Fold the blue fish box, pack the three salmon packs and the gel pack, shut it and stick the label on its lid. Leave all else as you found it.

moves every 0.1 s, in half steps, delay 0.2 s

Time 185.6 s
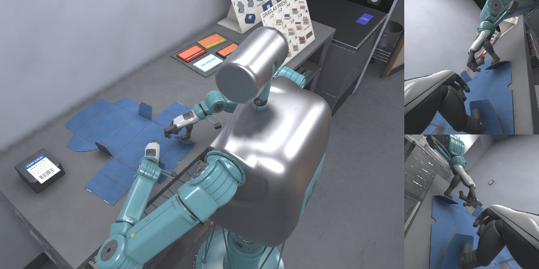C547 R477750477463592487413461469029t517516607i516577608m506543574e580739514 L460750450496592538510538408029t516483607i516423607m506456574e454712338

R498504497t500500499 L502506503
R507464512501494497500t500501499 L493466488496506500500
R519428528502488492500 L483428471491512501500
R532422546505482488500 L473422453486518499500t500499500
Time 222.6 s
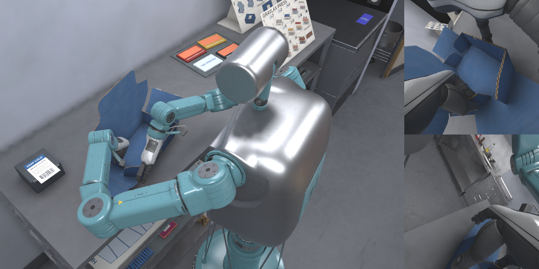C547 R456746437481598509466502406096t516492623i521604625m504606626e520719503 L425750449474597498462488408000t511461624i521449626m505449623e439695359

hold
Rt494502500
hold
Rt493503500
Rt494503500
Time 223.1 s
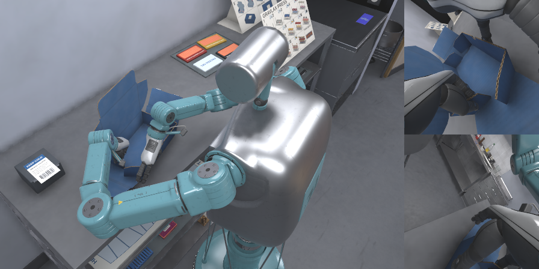C547 R456747437481598509466502406096t516492623i521604625m504606626e520719503 L425750449474597498462488408000t511461624i521449626m505449623e439695359

Rt495502500
Rt496502500
hold
Rt496502500
hold
Rt497502500 Lm500505498
hold
hold
Rt497501500
hold
hold
hold
hold
hold
Rt497501500
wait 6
Rt498501500
R497500502498506501500t499512503i500494501m500494500 L502516496
R493496509495520503500t499516502i500489501m500489500 L501520497495498496500
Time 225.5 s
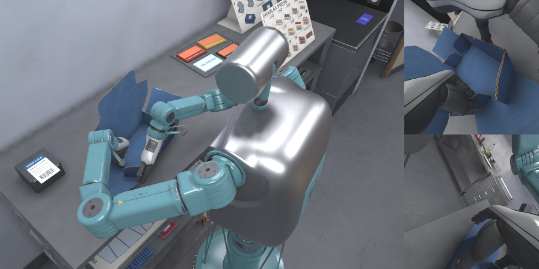C547 R456746437481598509467502406096t515493623i521604625m504606626e520719503 L425750449474597498462488408000t511461624i521449626m505449623e439695359

R488494514492532502500t499515501i500490500m500489500 L499522498
R481494518490542503500i500494499m500489500 L499526498496496498500
R479496519490548503500t498507499i500494499m500489500 L499526498
R480498521490550503500t497508500i500490500m500489500 L499526498m500507497
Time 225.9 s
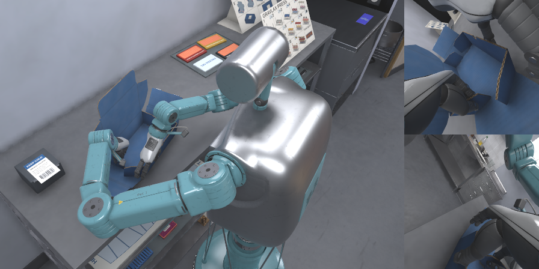C547 R455746438480598508457499410079t517503625i521595627m504599626e522721504 L425750449475597498463488408000t511461624i521450626m505449623e439695359

R481500523491548505500t497510500i500489500m500497500
R485500522491546505500t497510500i500489500m500504500
R490500522493540504500t497504500m500501500 L498526497
R493502520495530503500t497507499i500497499m500494499
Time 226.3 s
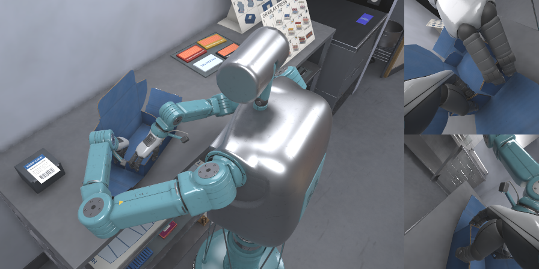C547 R451745443481598508425491434058t518511625i521584626m504586626e525725502 L425750449474597498465488407000t511461624i521450625m505449623e439696360

R497502518497522502500t498518496i500491498m500488498
R501502518497518499500t499527494i500487498m500487498
R502502520497518502500t499524494
R502500520497518502500t499525493i499483497m500488499
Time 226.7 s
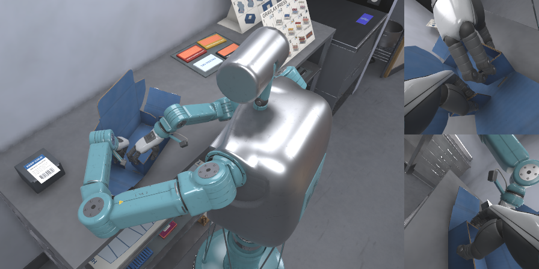C547 R450745446480598508412486455048t519517624i521577625m504583625e528729500 L424750449474597498465489407000t511461624i521450626m505449623e439696360

R503500521497518502500t498516496m500490499
R505498525497520502500t497507499i500493499m500493500
R508498525497522502500t496503500i500500501m500497501
R508498525498524504500t496499501i501502501
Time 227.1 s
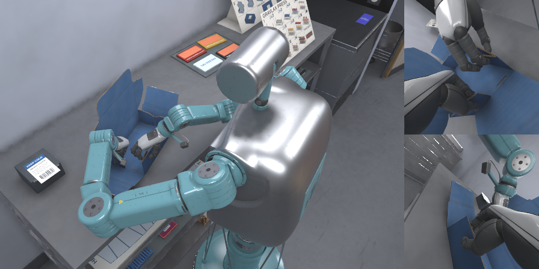C547 R452745451481598508406484469016t520534622i520561623m504569623e532731500 L424750450474597498465489407000t511461624i521450626m505449623e439696360

R510500524498526508500t496497501i500502501m500499501
R509498523500526512500t496497501
R510498522503524517500t497497501i500502501m500500501
R513496518506524526500
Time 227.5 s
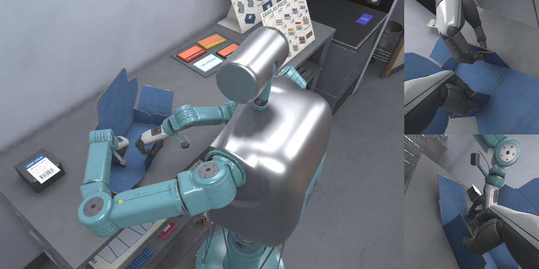C547 R454744456478597509403479487017t518533623i521563624m504566624e536735500 L424750450475597498465489407000t512461624i521449626m505449623e439696360

R514494512508520537500t498499500i500502500m500501500
R514494508510516541500i500501500
R509494504509510532500e534514503
R503498501506504515500
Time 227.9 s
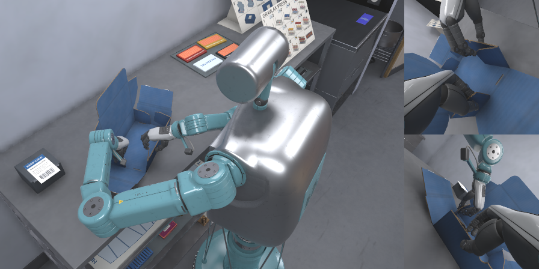C547 R457743460462591517408461503023t517527624i521565625m504566625e544739499 L424750450475597498465489407000t512461624i521449626m505449623e439696360

Rt498495500i500506500m500505500
Rt498493500i500508501m500507501
Rt498493500
Rt498495499i500503500m500503500
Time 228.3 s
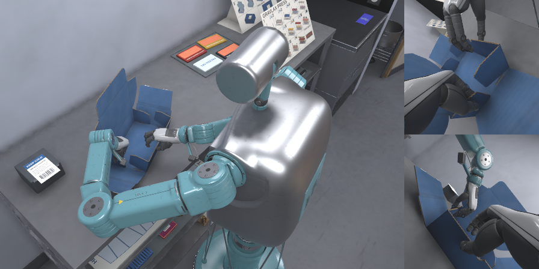C547 R458742460450584522415448505027t516525624i521567625m504567625e549741499 L424750450475597498465489407000t512461624i521449626m505450623e439696360

L498496501500500500500
Rt499500500
Rt499502500
Rt501505500
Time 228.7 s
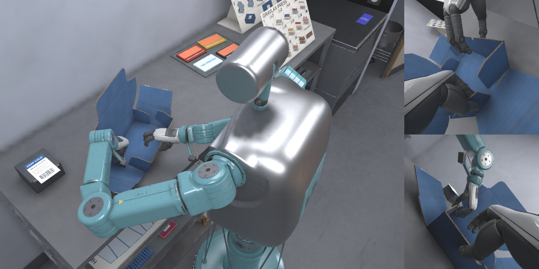C547 R458742460450584522415448505042t515516624i521573625m504573625e548741499 L424750450474597498465489407000t512461625i521449626m505449623e439695360

R500500500t501506500
Rt501502500i500499500m500499500
R501502502496502498500i500495500m500496500 L503510498t506470486i498520490
R505506504490506494500t501500500 L503514498t506471487
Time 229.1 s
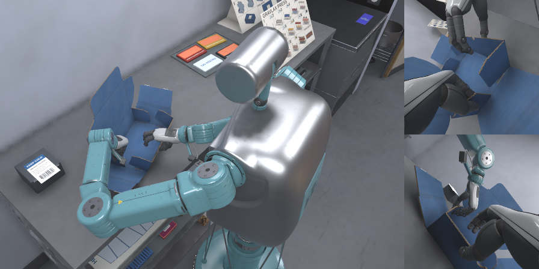C547 R457742460450584522415448505043t514516624i521573625m504573625e548741499 L424749450474597499465489407000t512461625i521449626m505449624e439695360

R506506506486508492500t501501500i500495500m500495500 L503516498i498519491
R506506506486508492500i500495500m500495500 L503518498
R503506505488508491500i500495500 L503522498
R502506503488508491500i500495500m500495500 L505526497t506472487i498518491m500506497
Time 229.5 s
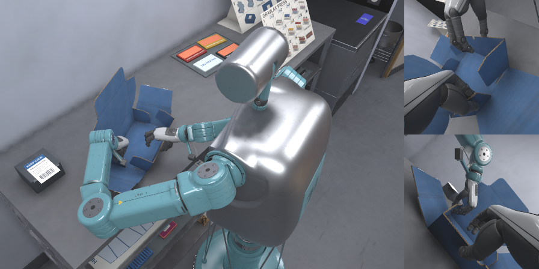C547 R459743461454587519413452511039t515515624i521568625m504569625e549742498 L424750450474597499465490407000t512461625i521449626m505449623e439696359

R500504504488508491500i500495500m500495500 L504526495
R500504504486508492500i500495500 L504526495
R502504503490506494500i500495500m500495500 L502524496t507472488m500504498
R504504500i500495500m500495500
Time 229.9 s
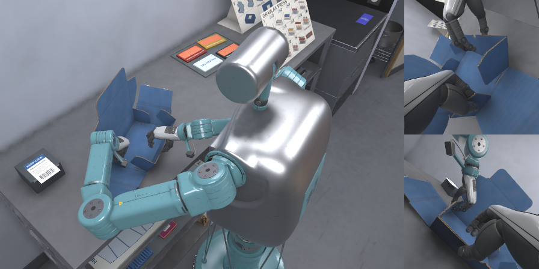C547 R460744461461591513411459520033t515515624i521562625m504563625e549743495 L425750450473596499465490407000t511462624i521450625m504450623e439696359

R504502500499500498500i500495500m500495500
R504502500i500495500m500495500
R504504500i500494500m500495500
R503504498m500495500
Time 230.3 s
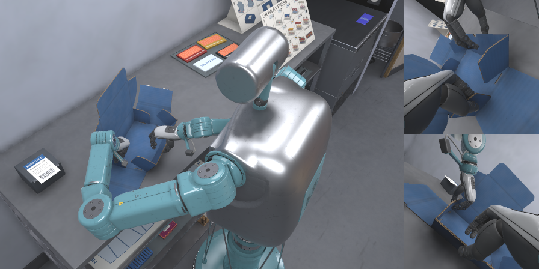C547 R461744461463592510411462525027t515516624i521557626m504558625e549743494 L425750450473596499465490407000t511462624i521450625m504450623e439696359

R504502495500502500500t500505500i500498499m500499500
R505502493500504500500t501514499i500494498m500498499 L502522496495504496500
R505502488499508498500t502523496i499489495m500495497
R500500484500512496500t503529492i498484493m500492496 L502522496495506496500
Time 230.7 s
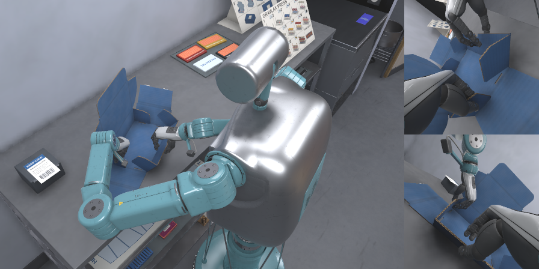C547 R462745461464593510411462525020t515517624i521551626m504552625e550744494 L425750450473596499465490407000t511462624i521451625m504450623e439696359

R498500480499514494500
R495498480498516492500t502520493i498486493m501493498 L502522496495506496500
R493498481497516490500e469494463
R489498481496516489500t502521493i497485493m501494499e459486470 L501522497495504496500
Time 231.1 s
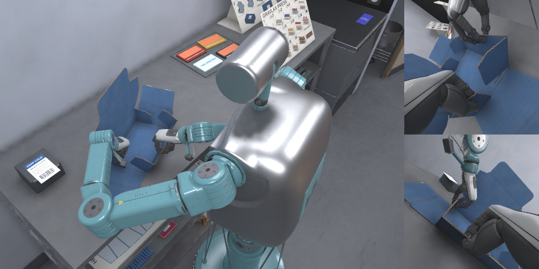C547 R463745458467593512412465532000t515532623i522544623m504547622e548744488 L425751450474597499462489408000t512462624i521451625m504450622e439696360

R486498485492516486500t503522492e454480481 L501522497496506498500
R483496487491514484500e449476488 L502522496496506498500
R482498492490512483500e450474494 L502522496495504496500
R482500497490508483500e456474500 L502522496495504496500
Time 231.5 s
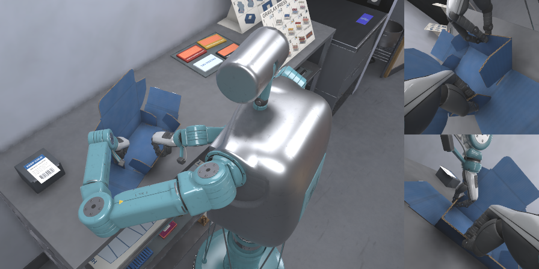C547 R462744454476596512414473544000t515530623i520542623m506544623e540742481 L425751450474597499459488409000t511462624i521451625m504450623e439696360

R484500500492504486500e466478506 L503522498495506496500
R488502503494502490500e477482509
R492502502496500493500t505524492i499489494e487490505
Re495496503
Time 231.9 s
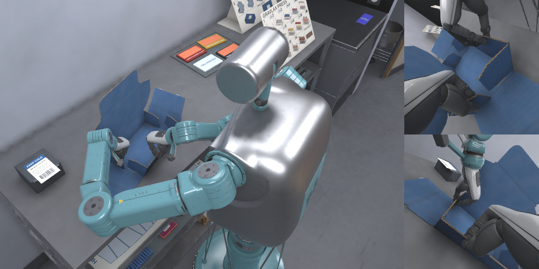C547 R460744453488599507415486551000t514530623i520542623m506544623e531737481 L424751450475597499457488411000t511462624i521451625m504450623e439696361

hold
hold
Rt505525491i499487493m499495497 L503516501498500497500t507470487i498517492
L505510504500498496500
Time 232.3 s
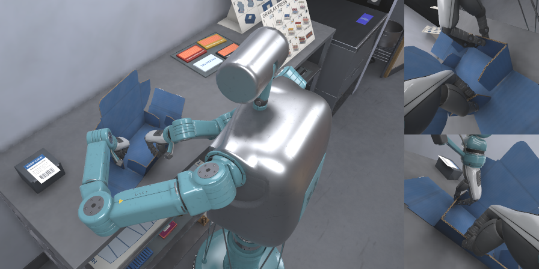C547 R459744453491599506415489551000t515531624i520542623m506544623e529735482 L424751450475597499456487411000t511462624i521451625m504450623e439696361

Rt505526490 L507506508504496495500
L507506508511496498500
Rm502496497 L506506503515498505500t506469486i497518491m500505498
L508510498517502509500
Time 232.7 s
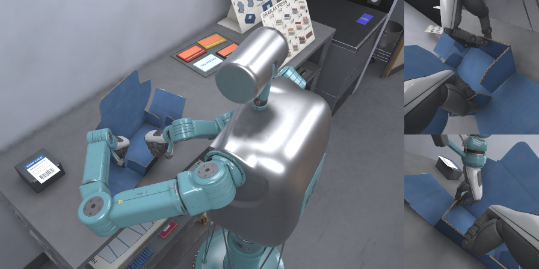C547 R459744453491599506415489551000t515531624i520542623m503544623e529735482 L425750451476597501459491410000t512462625i522451625m504450623e439696361

R494504501m501495497 L506516494519504512500
R490502503499498498500e493492511 L506520490518504515500
R487502505e488488519 L505524488515504517500i499519491m501506497
R485502506499496498500e489488520 L503526489512502516500
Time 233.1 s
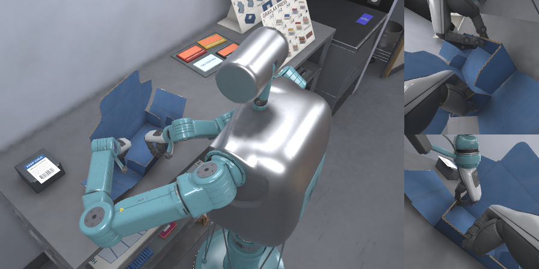C547 R459743453491599505415489551000t515531624i520543623m504544623e529735482 L425750451467593515458500409000t511462624i520451625m504449624e441698354

R485502506499494498500e491488519 L503526489512502516500
R485504506498496497500e491488519 L504526491510504517500
R485504506498496497500e490488518 L502524492506502515500t508471488i499520490m501508496
R487504505e491488517 L502522492504500511500
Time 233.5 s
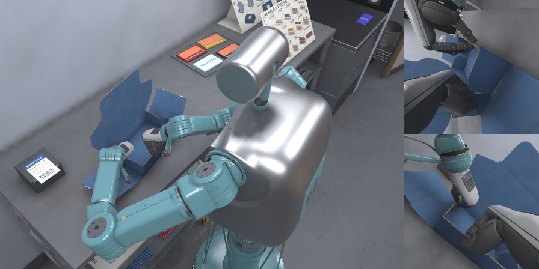C547 R457743454492600504413491548000t515531624i520543623m503544623e527733486 L426751450456586526457505410000t510461624i520450626m504448624e443700348

R489502504500498500500e491488517 L500522493501500506500
R490504503500498500500e493490516
R492504502
hold
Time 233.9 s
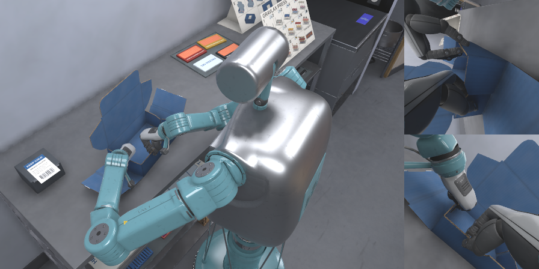C547 R455743455494600503412493547000t515531623i520543623m503544623e525730489 L426751450449580530456506410000t510461624i521450625m505448624e445702345

hold
L501526495501502513500t509472487m500509495
L503528494507502528500
L505528493512502532500t508470486m500507496
